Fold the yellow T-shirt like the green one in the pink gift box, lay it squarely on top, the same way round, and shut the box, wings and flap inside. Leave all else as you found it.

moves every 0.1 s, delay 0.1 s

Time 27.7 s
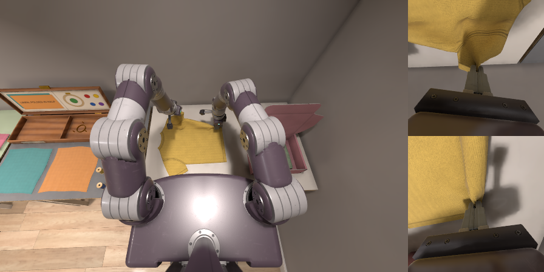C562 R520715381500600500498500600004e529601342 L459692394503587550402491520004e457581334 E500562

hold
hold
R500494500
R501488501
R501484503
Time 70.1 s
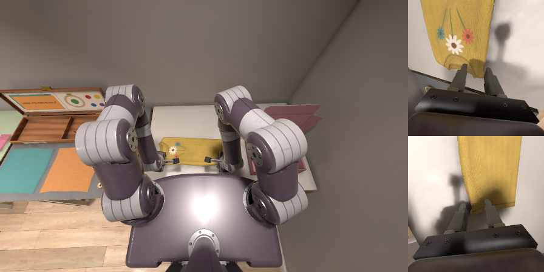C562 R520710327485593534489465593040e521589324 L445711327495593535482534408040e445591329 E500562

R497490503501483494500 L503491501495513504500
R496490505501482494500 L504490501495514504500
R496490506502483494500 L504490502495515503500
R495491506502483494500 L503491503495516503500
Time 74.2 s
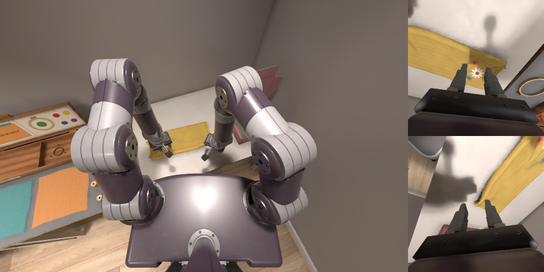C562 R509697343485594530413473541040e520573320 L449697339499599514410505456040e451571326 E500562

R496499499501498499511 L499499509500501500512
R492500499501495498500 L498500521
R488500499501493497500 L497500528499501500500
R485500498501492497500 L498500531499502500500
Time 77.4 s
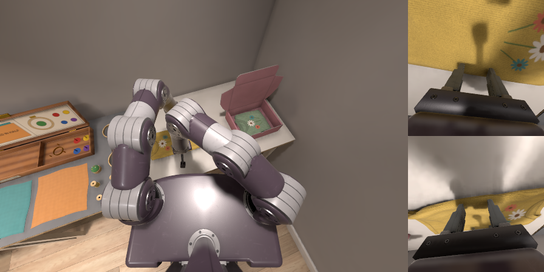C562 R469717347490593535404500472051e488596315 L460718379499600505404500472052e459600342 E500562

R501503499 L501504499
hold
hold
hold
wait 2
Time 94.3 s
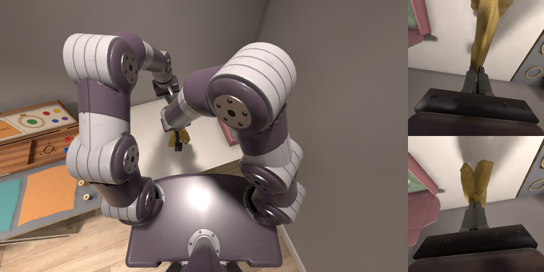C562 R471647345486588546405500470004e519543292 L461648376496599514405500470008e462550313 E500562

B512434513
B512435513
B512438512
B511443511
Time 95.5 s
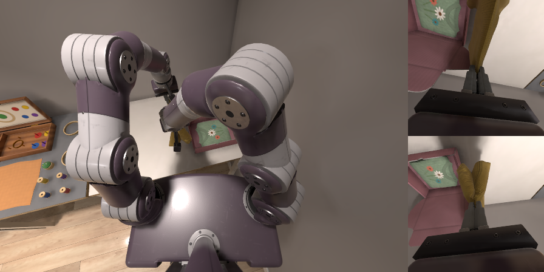C562 R471647345486588546405500470004e515543291 L460648376496599514405500470008e458550313 E500562

hold
hold
hold
hold
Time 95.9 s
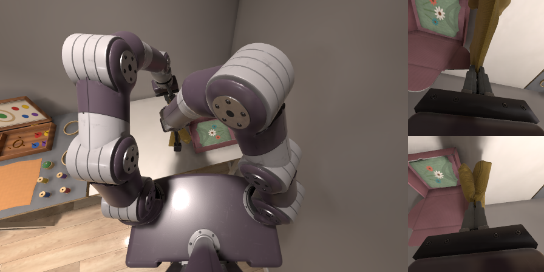C562 R471647345485588546405500470004e514543291 L460648376496599514405500470008e457550313 E500562

hold
hold
hold
hold
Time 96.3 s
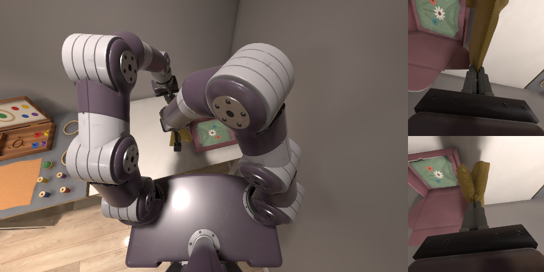C562 R471647345486588546405500470004e515543291 L461648376496599514405500470008e458550313 E500562

hold
hold
hold
hold
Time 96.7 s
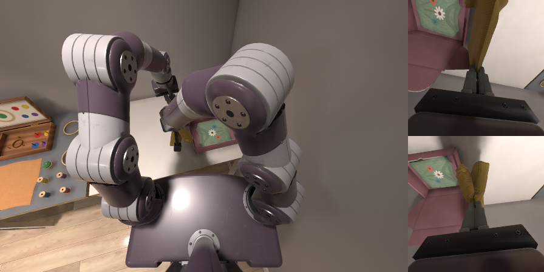C562 R471647345486588546405500470004e515543291 L461648376496599514405500470008e458550313 E500562

hold
hold
hold
hold
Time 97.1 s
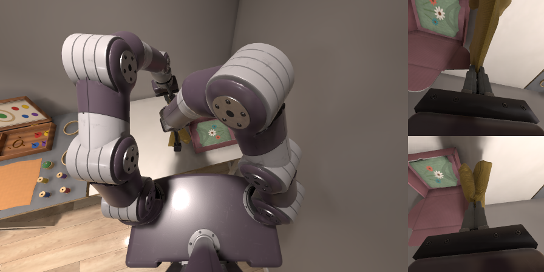C562 R471647345486588546405500470004e515543291 L461648376496599514405500470008e458550313 E500562

hold
hold
hold
hold
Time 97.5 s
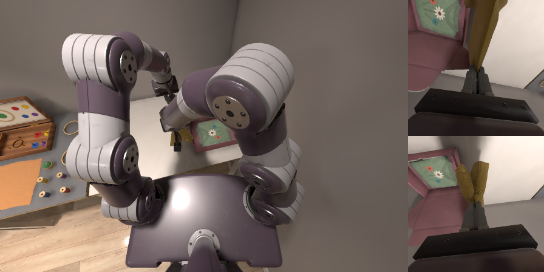C562 R471647345486588546405500470004e515543291 L461648376496599514405500470008e458550313 E500562

hold
hold
hold
hold
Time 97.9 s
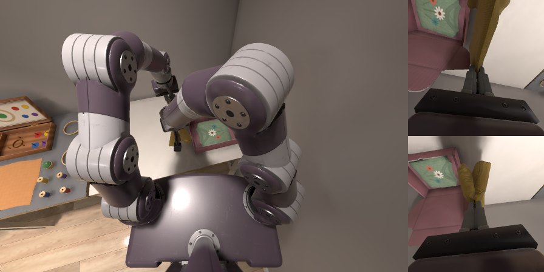C562 R471647345486588546405500470004e515543291 L461648376496599514405500470008e458550313 E500562

hold
hold
hold
hold
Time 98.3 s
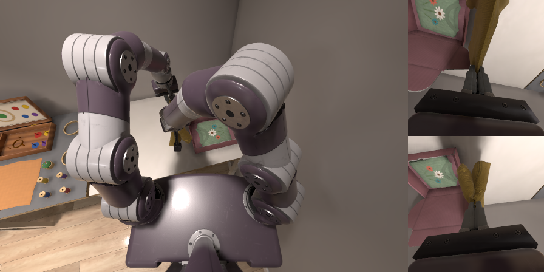C562 R471647345486588546405500470004e515543291 L461648376496599514405500470008e458550313 E500562

hold
hold
hold
hold
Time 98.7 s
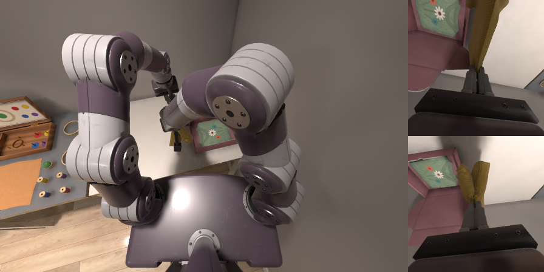C562 R471647345486588546405500470004e515543291 L461648376496599514405500470008e458550313 E500562

R499504498 L500504498
R498509498501501500500 L500510498500501500500
R497512498501502500500 L499513499500502500500
R497514498500502500500 L500514499501502500500
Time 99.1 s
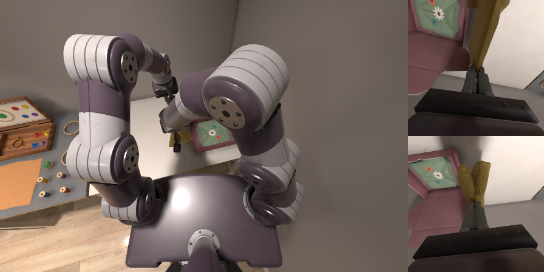C562 R470649344486587547404500471004e512545292 L460651376496599514404500471008e458552314 E500562

R498515498500502500500 L501515499501502500500
R500516498 L503516499501502500500
R503517499500501500500 L506516500
R506516500500502500500 L509516500502501501500
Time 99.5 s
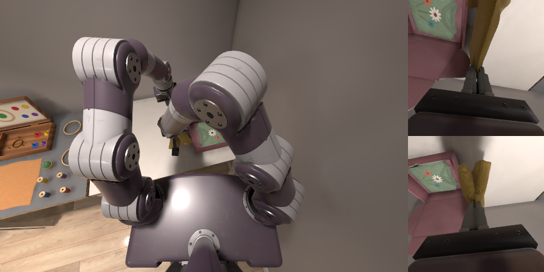C562 R469657344488588547404501473004e507549295 L461658376497599515403501474008e459555317 E500562

R511514501 L512514501502501501500
R515512502501501501500 L516511502502501500500
R519509503 L519508504502501500500
R521507504 L521507504502501500500
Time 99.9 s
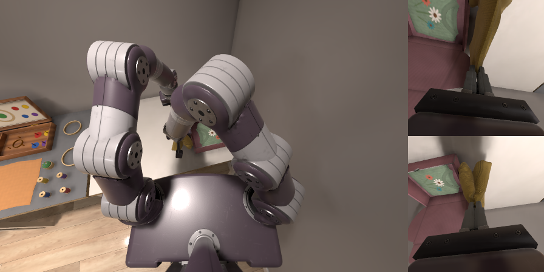C562 R474663345488587547403500476004e507551298 L466664377496598517403501475008e462558320 E500562

R522505505 L522505504
R522504505 L523503505501500500500
R522502505 L523503505501500500500
R522502504501500500500 L523502505
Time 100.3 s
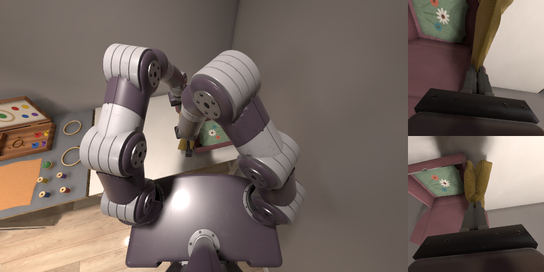C562 R483665348488587548403500476004e510551301 L475666380496598519403500476008e467561322 E500562

R522503504 L522502504501500500500
R522504505 L522503504
R522504505 L522504504
R521505504 L522505505
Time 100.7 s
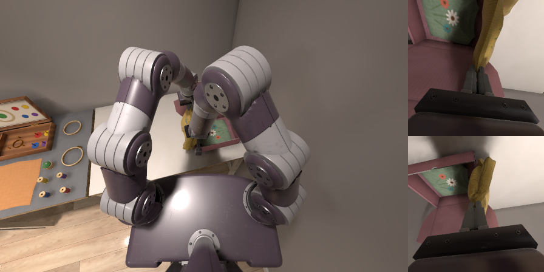C562 R492667350488587548403500476004e515552305 L484668382495598520403500476008e473565323 E500562

R520506504 L521507505
R520508504e507505513 L520508504
R519509504e506506514 L518509503
R517510503e506508514 L517510503
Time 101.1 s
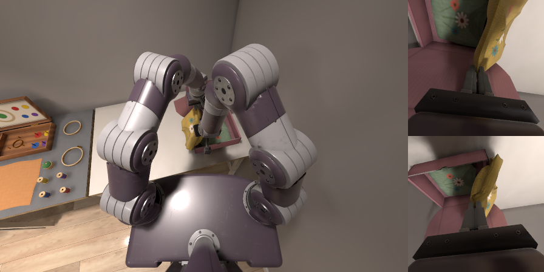C562 R501671352488587548403500476004e518554309 L493672384495598520403500476008e478570326 E500562

R516511503e506509513 L516511503
R514511502e505509514 L515510503
R513511502 L513511502
R512511502 L512512502
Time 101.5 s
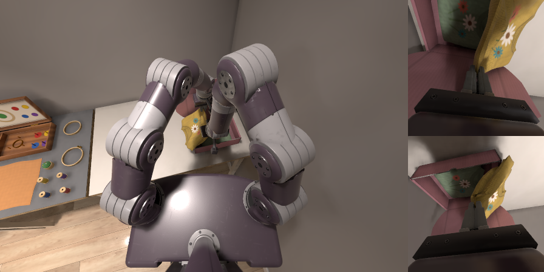C562 R507675354488587548403501476004e520558315 L499676386495598520403500476008e482575328 E500562

R511512502 L511512501
R509511502 L510511501
R508510501500500501500 L509509501
R507508500 L507508501
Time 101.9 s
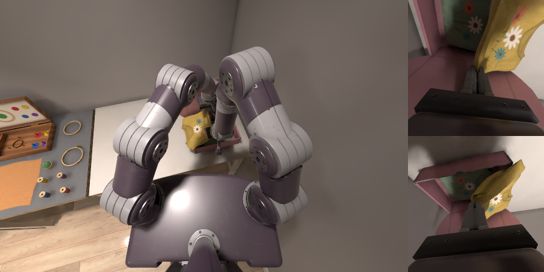C562 R512681355489587548403501476004e522563320 L504682387495598520403500476008e485580329 E500562

R505504500 L504505500
hold
hold
hold
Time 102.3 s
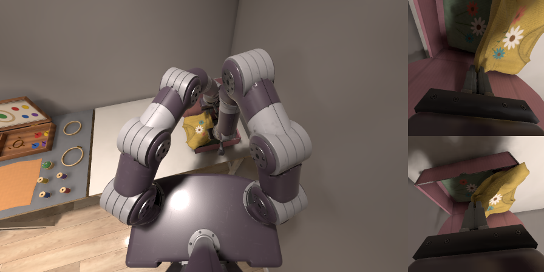C562 R513683356488587548403500476004e523564321 L506684387495598520403500476008e485582330 E500562

hold
hold
R499500499 L499499500
hold
R499499499 L499498499
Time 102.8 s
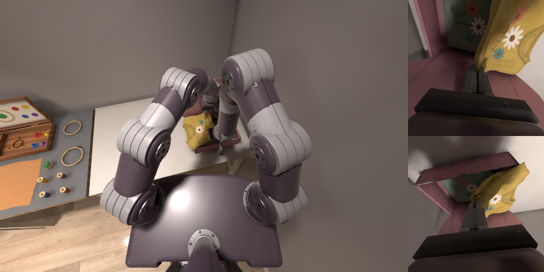C562 R513683356488587548403500476004e523564321 L505684388495598520403500476008e485582330 E500562

hold
hold
hold
hold
R502502500 L502502500
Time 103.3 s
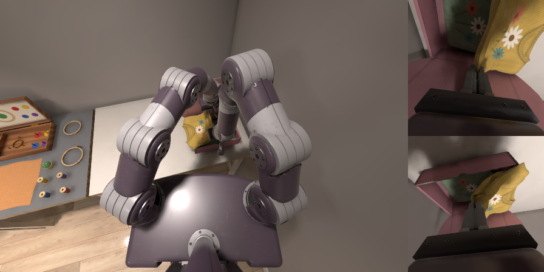C562 R513683356488587548403500476004e523564321 L505683388495598520403500476008e485581330 E500562

R504505501 L505505501
R506507502 L507507501
R507508502 L507508501501500500500
R508508501 L508509502
